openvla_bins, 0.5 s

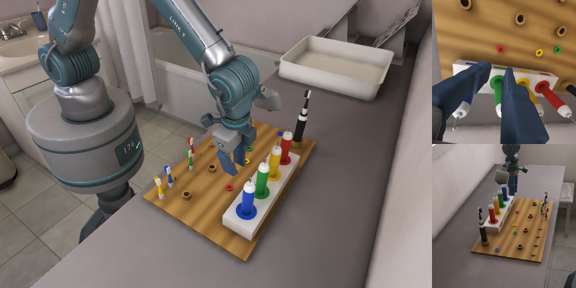R 58 46 677, 10 67 74, 62 -62 48, 24. Camera 616, 0 -76 -65

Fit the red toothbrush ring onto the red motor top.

121 164 183 138 140 128 67
